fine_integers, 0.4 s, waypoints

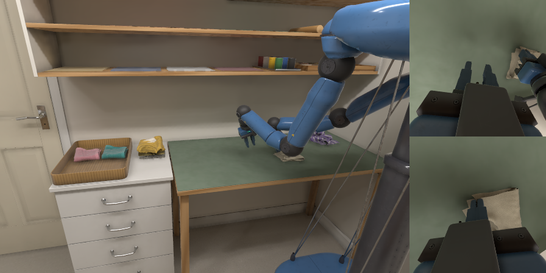R 543 110 32, 30 -39 -87, -7 -92 38, 2. L 515 310 97, 19 -34 -92, -5 -94 34, 27. Base. Camera -646 844 620, 91 -20 -36, -21 -98 2
54261,10998,3211,27066,-153,4348,177,51469,30975,9731,27812,-269,2861,2698,0,0,0

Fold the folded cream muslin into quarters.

54663,11205,2903,26959,-151,5002,282,51463,30964,9733,27805,-274,2865,2698,8,-3,0
